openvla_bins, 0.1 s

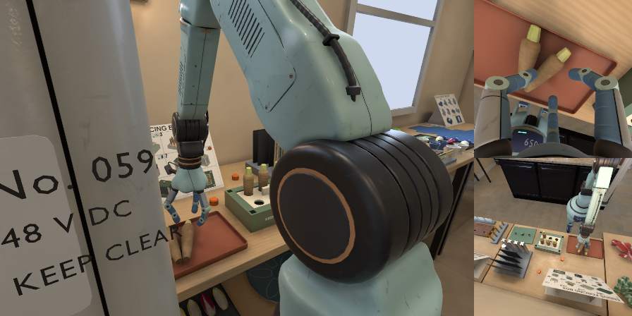R -130 161 649, -5 95 31, 92 -8 39, 57, tips 0 -36 147, 32 18 147, -32 18 147. Base. Camera 449, 0 -94 -34

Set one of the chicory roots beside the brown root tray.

128 131 128 131 139 128 102 128 128 128 128 128 128 128 128 128 128 128 128
